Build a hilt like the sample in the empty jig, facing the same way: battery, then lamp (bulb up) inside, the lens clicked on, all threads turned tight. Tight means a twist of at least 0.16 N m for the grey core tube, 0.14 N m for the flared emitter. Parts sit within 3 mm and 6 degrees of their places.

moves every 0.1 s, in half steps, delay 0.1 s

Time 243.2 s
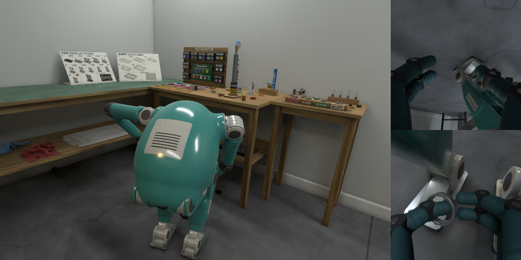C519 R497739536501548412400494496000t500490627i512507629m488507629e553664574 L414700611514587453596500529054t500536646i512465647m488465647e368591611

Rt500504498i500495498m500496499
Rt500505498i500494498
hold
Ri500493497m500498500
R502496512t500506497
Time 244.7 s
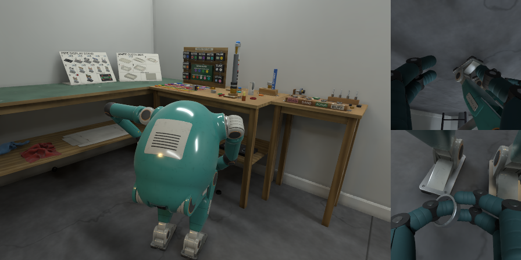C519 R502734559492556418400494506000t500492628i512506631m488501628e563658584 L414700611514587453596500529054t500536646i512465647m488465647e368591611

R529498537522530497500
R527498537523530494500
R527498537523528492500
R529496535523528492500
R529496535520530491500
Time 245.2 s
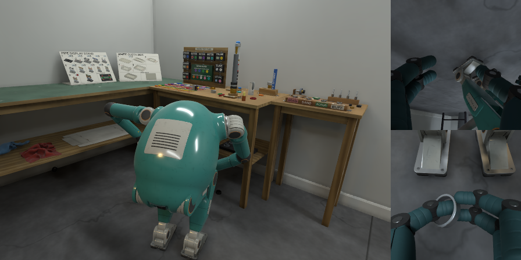C519 R509734569474573437405494531000t500492628i512506631m488501628e583652583 L414700611514587453596500529054t500536646i512465647m488465647e368591611

R527498535520530489500
R527500535519528487500
R528502533519528487500
R532508532521530487500e533484487
R536516526518530485500
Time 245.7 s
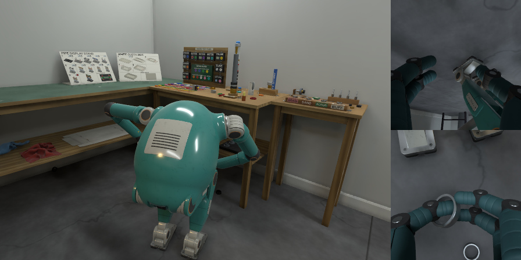C519 R517734579468586459416495555000t500492628i512506631m488501628e596647579 L414700611514587453596500529054t500536646i512465647m488465647e368591611

R541524522518528484500
R542532518515528482500
R542536520515530482500
R544536519513530481500
R544536519512528479500
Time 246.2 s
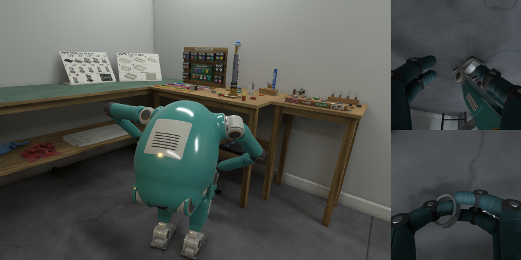C519 R527741586474595481434496575000t500492628i512506631m488501628e602647573 L414700611514587453596500529054t500536646i512465647m488465647e367591611

R544536517512528479500
R543536515512530479500
R544536517509530478500
R542534518508528478500
R535528516506524481500
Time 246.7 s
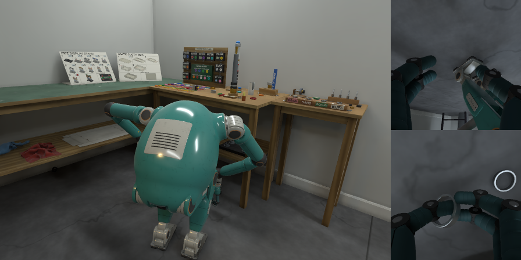C519 R540751591490599496456499590000t500492628i512506631m488501628e601651567 L414700611514587453596500529054t500536646i512465647m488465647e368591611

R525522513504518486500
R513512506502510493500
hold
R502500499
hold
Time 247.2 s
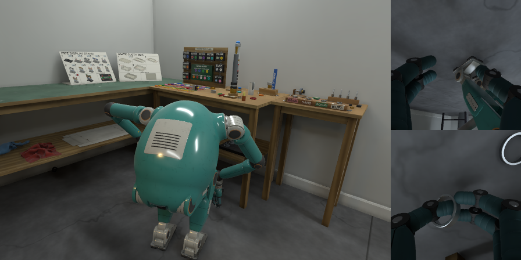C519 R546755594500600500469500595000t500492628i512506631m488501628e599653565 L414700611514587453596500529054t500536646i512465647m488465647e367591611

hold
R500504500
R500508500
R500512500i500491495
R498512501
R498512501e494502506
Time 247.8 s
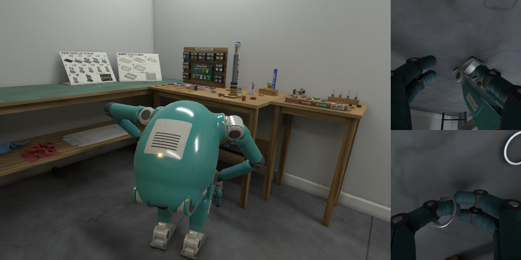C519 R546757594500600500469500595000t500492628i512506631m488501628e598654565 L414700611514587453596500529054t500536646i512465647m488465647e367591611

R498510501
R500510500
R502512499
R502512499
R500510500
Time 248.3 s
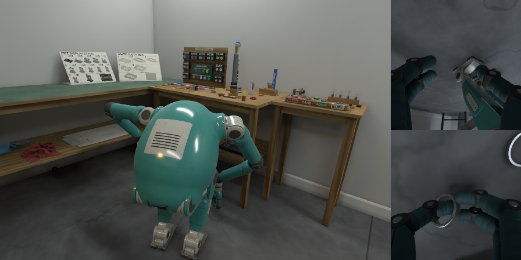C519 R546760594500600500468500595000t500492628i512506631m488501628e597655565 L414700611514587453596500529054t500536646i512465647m488465647e368591611

R500512500
R498512501
R498512501
R500510500
R500510500
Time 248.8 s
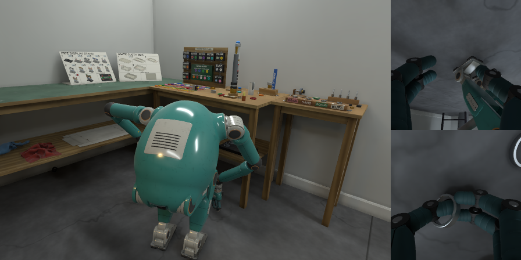C519 R545763594500600500469500595000t500492628i512506631m488501628e595656565 L414700611514587453596500529054t500536646i512465647m488465647e368591611

R500512500
R500510500
hold
R500500500
hold
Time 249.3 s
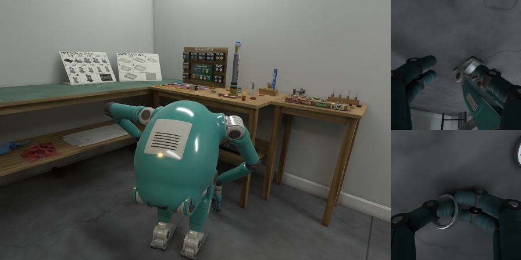C519 R545765594500600500468500595000t500492628i512506631m488501628e593657565 L414700611514587453596500529054t500536646i512465647m488465647e368591611

hold
hold
hold
hold
R501498497
Rt500504498i500493496m500498499
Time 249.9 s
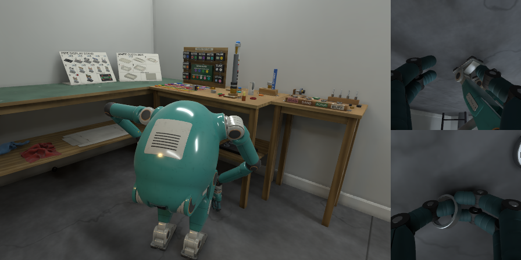C519 R545765594500600500469500595000t500492628i512506631m488501628e593657565 L414700611514587453596500529054t500536646i512465647m488465647e368591611

Rt500501500i500497499m500499500
Rt500499500i500501500m500501500
Rt500498500i500502500m500502500
Rt500496500i500504500m500504500
Rt500495500i500505500m500505500
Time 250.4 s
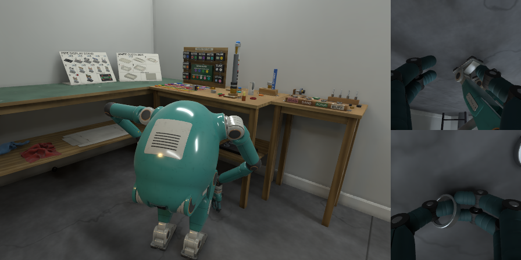C519 R546765594500600500469500595000t500491629i512507631m488502629e594657565 L414700611514587453596500529054t500536646i512465647m488465647e368591611

Rt500488501i500512499m500515501
Rt500481501i500519500m500521502
Rt500483501i500519500m500522502
Rt500489500
Rm500508500
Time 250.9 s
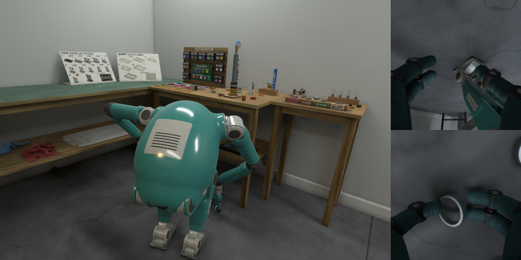C519 R546765594500600500469500595034t500473630i512525631m488522630e594657565 L414700611514587453596500529054t500536646i512465647m488465647e368591611

hold
R500498500m500502500
R500482500
R501466502
R501462502
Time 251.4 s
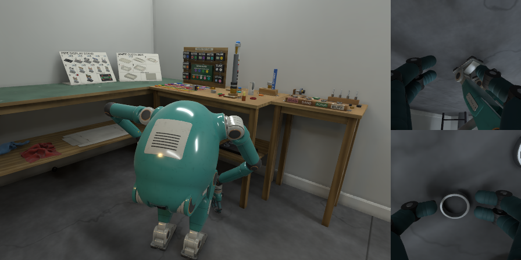C519 R545763594499600500469500595046t500468629i512531631m488531631e594656565 L414700611514587453596500529054t500536646i512465647m488465647e368591611

R500466500
R500478500
hold
hold
hold
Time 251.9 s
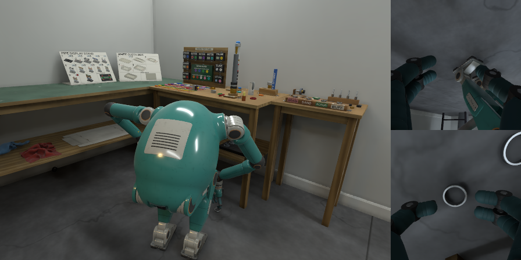C519 R546756594500600500469500595046t500468630i512531631m488531631e598654565 L414700611514587453596500529054t500536646i512465647m488465647e368591611

Rt500498502i500502502m500502502
Rt500490510i500511509m500511509
Rt500474516i500526515m500526515
Rt500466514i500532514m500532514
Rt500469506i500526507m500527507
Rt500481500m500514502
Ri500509499m500509499
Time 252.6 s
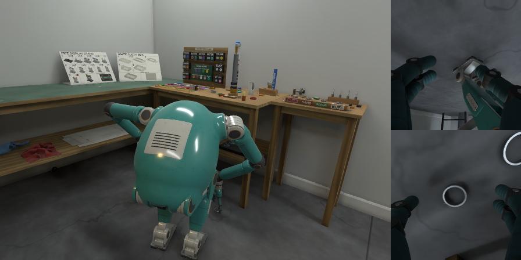C519 R546756594500600500469500595115t500433647i512565648m488565647e598654565 L414700611514587453596500529054t500536646i512465647m488465647e368591611

hold
hold
Lt500502500i500498500m500498500
Lt500511503i500488503m500489502
Lt500524503i500477502m500477502
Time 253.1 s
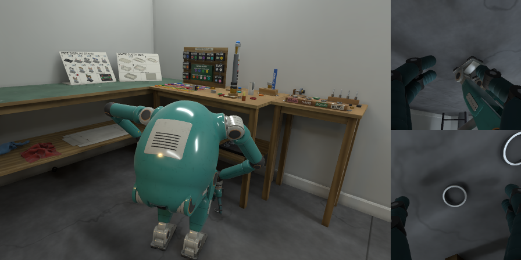C519 R546756594500600500469500595126t500425646i512574646m488574646e598654565 L414700611514587453596500529056t500537646i512464647m488464647e368591611

Lt500533500i500467500m500467500
Lm500475498
Lt500516497i500482497m500483497
Lt500508498i500492498
hold
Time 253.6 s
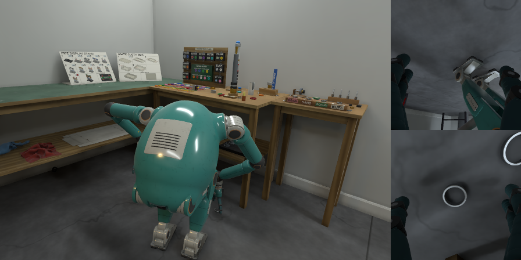C519 R546756594500600500469500595126t500425646i512574646m488574646e598654565 L414700611514587453596500529126t500573647i512428647m488428647e368591611

Lt500501499
R498492507500502500500t500508500i500491500m500491500 L501504504503502497500t500491500i500508500m500508500
R495478516501504502500t500512500i500488500m500488500 L504510511508504493500t500488500i500512500m500512500
R491474530501512508500t500511500i500489500m500488500 L507522521516506486500t500489499i500511499m500511499
R488480540501520515500t500509500i500489500m500489500 L513536527521510480500t500492499i500510499m500510499
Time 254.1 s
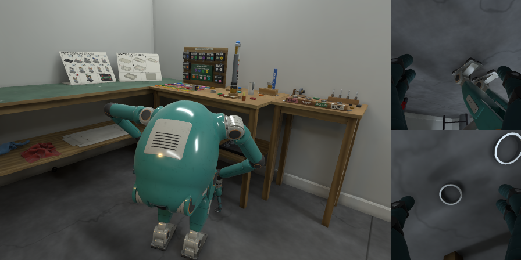C519 R545753596498600500471499596113t500434646i512564647m488564647e599653565 L415701613516588456596496527112t500566646i512436647m488436647e367592611

R487488544502526518500t500507500i500489500m500489500 L518546530525514479500t500493500i500511500m500511500
R488494540503530520500t500506500i500489500m500489500 L520552529528514478500t500494500i500512500m500512500
R489498535505532521500t500506500i500489500m500489500e506498492 L525554525529516480500t500494500i500512500m500512500
R488498534507532521500t500507499i500489500m500488500 L529554524527518480500t500493500i500512500m500512500
R491498535507532521500t500507499i500489500m500488500 L535556522528520482500t500493500i500512500m500512500
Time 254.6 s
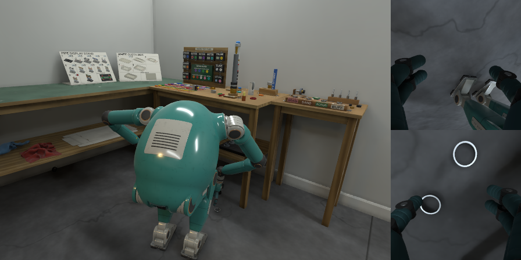C519 R541751607481598506497494600086t500445646i512548647m488547647e600652565 L421714621530592475595472510085t500555646i512453647m488453647e365604605

R491500535507532521500t500508500i500495500m500495500 L539556516528520484500t500492500i500512500m500511500
R495500535508530518500t500509500i500495500m500495500 L544554513527522485500t500491500i500505500m500505500
R495498535510530518500t500509500i500496500 L547552509527522485500t500491500i500504500m500505500
R496500533510532518500t500504500i500499500m500499500 L553550507527524487500t500491500m500503500
R499500534512532517500t500502500i500495500m500496500 L556548504528524489500t500499500i500501500m500501500
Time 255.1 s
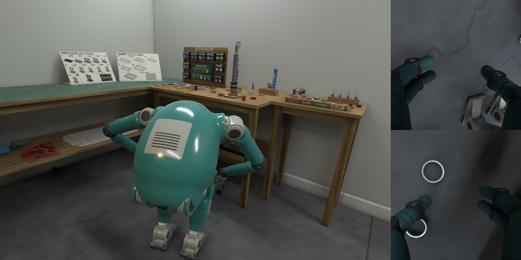C519 R539750617468593520527489596064t500457646i512539647m488538647e600654560 L432729625540591490589459483061t500543646i512464647m488464647e367622598

R503500535514532516500t500503500i500498500m500499500 L560548503528524489500t500497499i500505499m500504499
R507500534514532516500t500504500i500497500m500497500 L563544500525524487500t500497500i500501500m500501500
R507500534513532515500t500509499i500494499m500494499 L565540499526526489500t500495500
R509500533513532515500t500502500i500501500m500501500 L569540498526526489500t500498500i500501500m500501500
R511498532515532514500i500502500 L572536495526526489500t500494499i500505499m500505499
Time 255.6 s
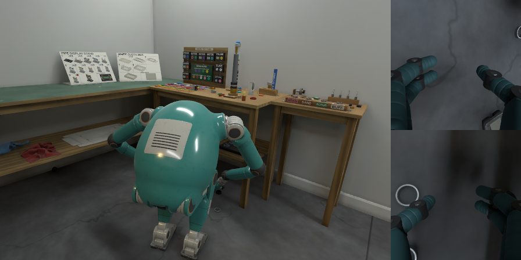C519 R540750627464584541556485581053t500464645i512534646m488533646e597659553 L449741626549587502577458452053t500537646i512466647m488467647e375638594

R512498530516532511500 L574532494525526492500t500498500i500499500m500499500
R516500528516532511500 L575530492525526492500
R518500528516532511500 L577528491526526489500
R520500527518532511500 L577524489526526489500i500499500
R520502527518532509500 L578520488527526491500
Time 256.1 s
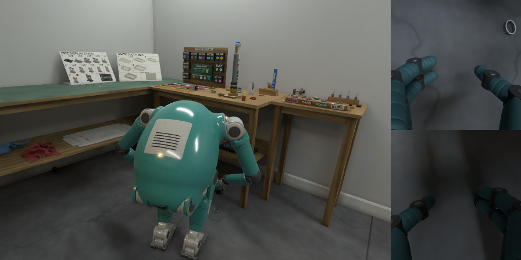C519 R545749635470572562579482559058t500462646i512537647m488537647e588665542 L470749624559581509558466426052t500535645i512466646m488466647e386651593

R520502527518532509500 L580518486527524491500
R518502528518534509500 L579516484526526489500
R522504528517532507500 L579512484526526489500
R526508533516530505500 L581510483526526489500
R524514534514526504500 L580508480527524491500
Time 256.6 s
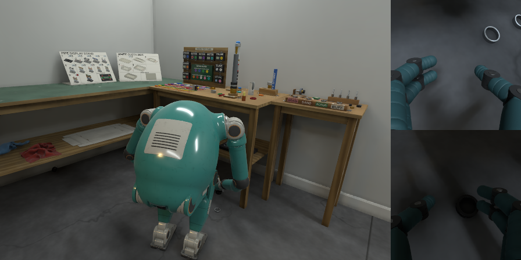C519 R551750643485559579593482531058t500462646i512537647m488537647e570672536 L491753620568572512536482409052t500535646i512466646m488466647e399660594

R517522526509516501500 L578504480527524491500
R511520515504508501500 L579502478526524489500
R505510509 L578500480526524489500
L578500476528524489500
L576500475528524489500
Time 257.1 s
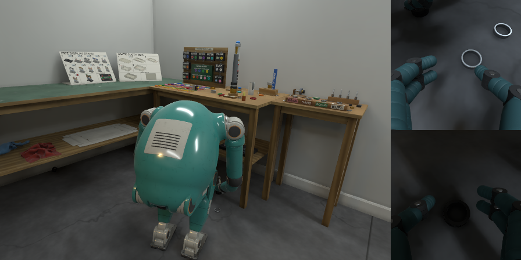C519 R555754648493554584596482519058t500462646i512537647m488537647e562673543 L512754615578562513514503401052t500535646i512466646m488466647e414666596

R500500500 L564500476524520490500
L547502484516516492500
L528502489509510497500
hold
hold
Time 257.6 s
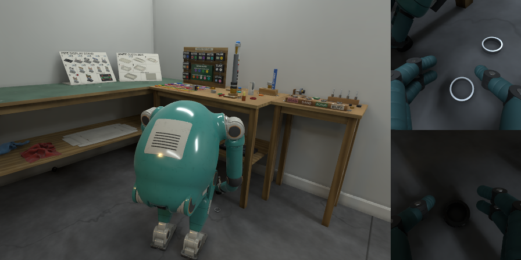C519 R555754648493554584596482519058t500462646i512537647m488537647e562673543 L526754610583554511500519402052t500535646i512466646m488466647e426669598

hold
hold
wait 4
R507512502t500503500i500498500m500498500 L495512497t500498500i500501500m500502500
R511524503500502500500t500507499i500495499m500495499 L490524495t500494499i500504500m500504500
R509530501t500503500i500498500m500497500 L490528495t500498500i500502500m500502500
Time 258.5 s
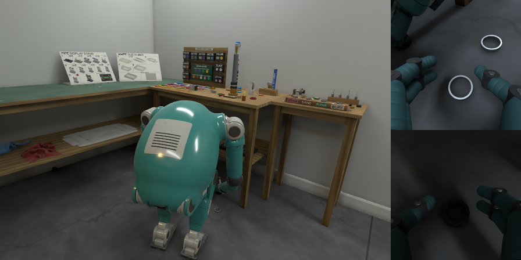C519 R556756648493554584596482519056t500464646i512536647m488536647e562673544 L525756610583555511500519402050t500534646i512467646m488467647e427669598

R502528499t500499500m500499500 L493526498
R502526499m500501500 L497526499t500502500
R500522500i500501500 L499522498
R500514500 L500512500t500501500
hold
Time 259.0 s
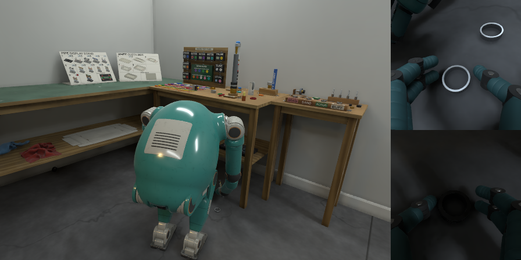C519 R556762648494554584597482519053t500464645i512535647m488534646e561671553 L524762609583554511500519402048t500533645i512468646m488468647e433670599

hold
hold
L500502500
L500506500
L502508499
R500500500 L500500500
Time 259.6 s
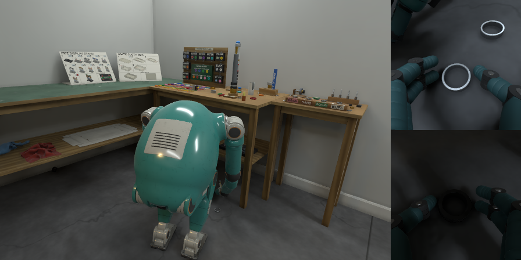C519 R556762648494554584597482519054t500464645i512535647m488535646e561671554 L523763609583554511500519402047t500533645i512468646m488468647e434670599

hold
Rt500499500
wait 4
L500502500
L500504500
L500506500
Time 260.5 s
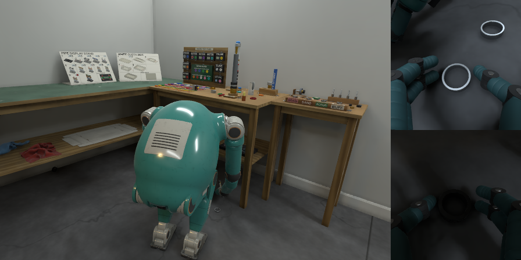C519 R556762648494554584597482519054t500464645i512535647m488535646e561671554 L523763609583554511500519402047t500533645i512468646m488468647e434670599

L500500500t500501501
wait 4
Rt500501500
Lt500499500m500501500
Rt500504500i500497500m500497500 Lt500495499i500503500m500503500
Rt500507499i500494499m500494499 L498502501t500492498i500506499m500506499
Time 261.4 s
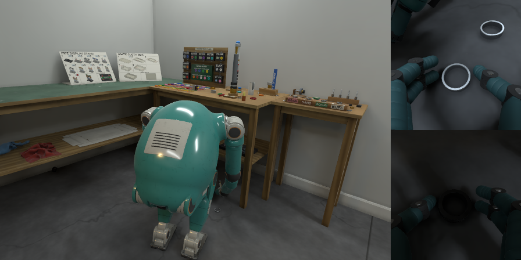C519 R556762648494554584597482519054t500464645i512535647m488535646e561671554 L523763609583555510500519402047t500533646i512468646m488468647e434670599

Rt500509498i500492499m500492499 Lt500490498i500507499m500507499
Rt500500501i500499500m500500501 Lt500501500i500501500m500501500
Rt500497501m500502501 Lt500504501m500499500
Rt500496501 Lt500505501i500497501
Rt500498500
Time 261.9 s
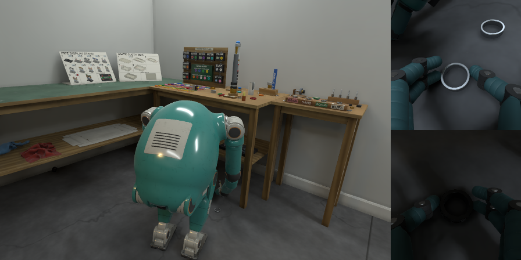C519 R556763648494554584597482519046t500468646i512530646m488531647e561671554 L523763609583555511500519402039t500528645i512473646m488472646e434670599

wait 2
L500504500
Rt500501500 L500506500
L500500500
Lt500502501
hold
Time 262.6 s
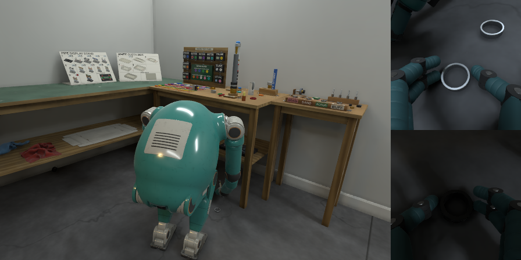C519 R556763648494554584597482519048t500467646i512531646m488532647e561671554 L523763609583554510500519402042t500530645i512471647m488471646e434669599

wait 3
Rt500504500i500497500m500496500 Lt500497500i500504500m500503500
Rt500505500i500496500m500495500 Lt500495500i500505500m500504500
Rt500505500i500496500m500495500 Lt500495500i500505500m500504500
Rt500501500i500496500m500499500 Lt500499500i500505500m500499500
Ri500496501 Li500505500
Ri500496501 Li500505500
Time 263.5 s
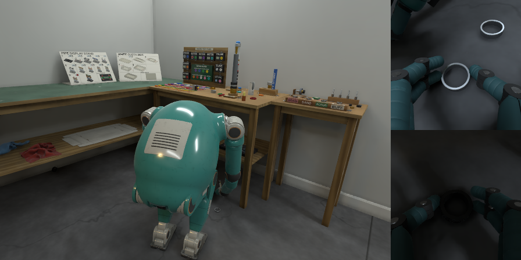C519 R556762648494554584597482519041t500470646i512527646m488529647e561671554 L523763609583554511500519402036t500527646i512476647m488473647e434670599

Ri500495500 Li500505500
Ri500494500 Li500505500
Ri500494500 Li500505500
Ri500494500 Li500505500
Ri500494500 Li500505500
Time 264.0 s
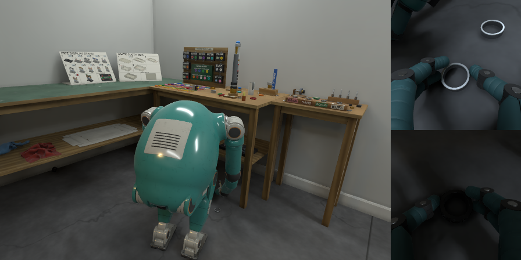C519 R556762648494554584597482519038t500470646i512520647m488530647e561671554 L523763609583554511500519402033t500528646i512484647m488471646e434670599

Ri500494500 Li500505500
Ri500494500 Li500505500
Ri500494500 Li500505500
Ri500494500 Li500506500
Ri500494500 Lt500498499i500501499
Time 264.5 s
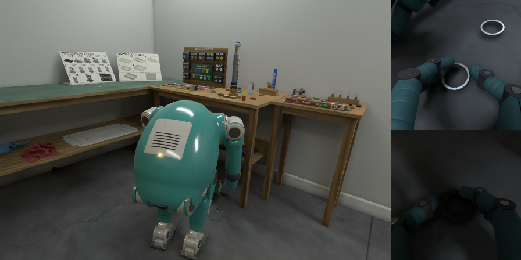C519 R556762648494554584597482519034t500470646i512512647m488530647e561671554 L523763609583554511500519402029t500528646i512491647m488471646e434670599

Rt500501499i500499499 Lt500494499i500502499m500504500
Rt500505499i500498498m500496499 Li500501499
Rt500506499i500498498m500495499 Lt500496499
R500494500t500504499i500499499 L500494500i500502499m500505499
R500486500t500504499i500499500 L500486500t500497499
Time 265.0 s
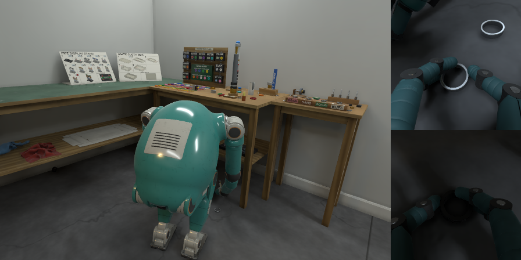C519 R556762648494554584597482519030t500471645i512507646m488530647e561671554 L523763609583554511500519402025t500525645i512494646m488471647e434670599

R500482500m500495499 L500482500m500506499
R500482500 L500484500
Ri500499500m500494499 L500490500
R500496500 Lt500496499
hold
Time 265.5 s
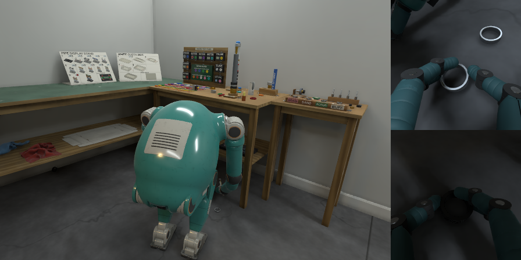C519 R556759648494554584597482519029t500472645i512506645m488530647e562672548 L523760609583555511500519402024t500525645i512495645m488472647e429669598

Rt500505499
R499500498 L498498501
R504494480500492500500i500499499m500493498 L484492508
R509486457500484500500 L465486516
R513472432500476500500t500506499 L447468524
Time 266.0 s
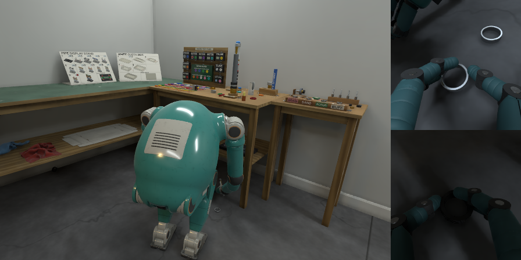C519 R557758645491554584596482522028t500472645i512505645m488529647e564672546 L521758610583555511500519402024t500525645i512495645m488472647e428669599

R514454415500470500500i500499500 L434450531
R514440409501468502500t500507499i500499500m500492499 L432434531499500498500
R511432412501468502500t500507498i500498499m500491498 L436426528i500501500m500507498
R511426418501470502500t500507498m500490498 L441422526t500495499i500502499
R512420422500472500500t500507498m500489498 L445418525t500494499m500508498
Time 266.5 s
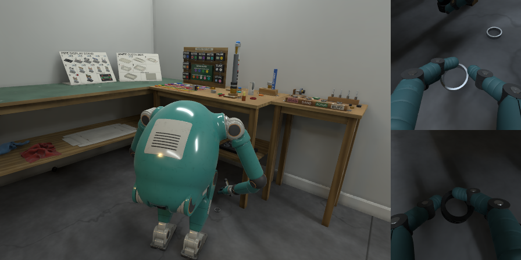C519 R559743623469554578587482547027t500473645i512503644m488530647e591663526 L504742618583554510500519402024t500525645i512496645m488472647e406660604

R512416429500472500500i500499500 L449416524t500493498i500503499m500508498
R511414431501474502500 L449416524t500492498
R509412434501474502500 L452414520t500495499i500504500m500504500
R511412437501476502500 L454412520500498500500t500500502i500498503m500501502
R507440460501484502500 L471442514t500500502i500497502m500501501
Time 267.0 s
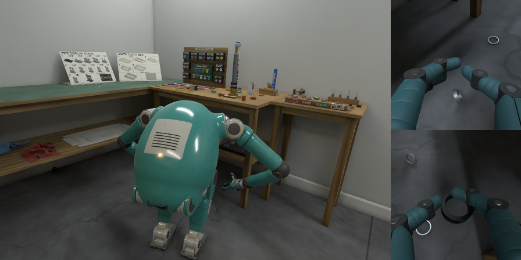C519 R562720604451555568573482566026t500473645i512502644m488530647e616641516 L491719623583555510500518402009t500516643i512499644m488480645e386644606

L489478506t500499502m500503501
Lt500497501m500504501
R501500502502500499500 Lt500496500m500504500
Lt500495500m500505500
Lt500495500m500505500
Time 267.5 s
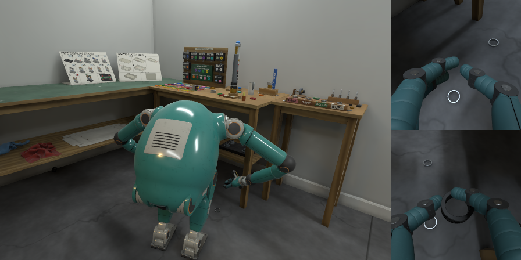C519 R562715600448554566570482570026t500473645i512502644m488530647e621632516 L488714625583555511501518402006t500514645i512496646m488484647e381639606

R500500500 L500500500t500495500m500505500
Lt500495500m500505500
R501496497 L500504500t500505500i500490500m500498500
R501482489500496500500 L501520504500502500500t500515500i500481500m500489500
R504468480500492500500 L503538508500506500500t500523500i500475500m500480500
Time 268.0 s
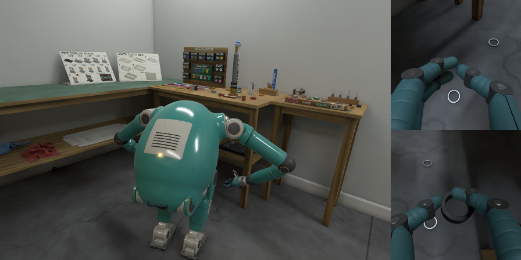C519 R562714600448554566569482570026t500473645i512502644m488530647e621632515 L488715625583554511500518402004t500511646i512492646m488488647e381639606

R506458473500490500500 L503552514500508500500t500520500i500479501m500481500
R505450471500488500500 L503560516500508500500i500487500
R504448469500488500500 L503562514500510500500m500494500
R504448469501488502500 L503562514500510500500
R504450469501488502500 L503562516501508502500
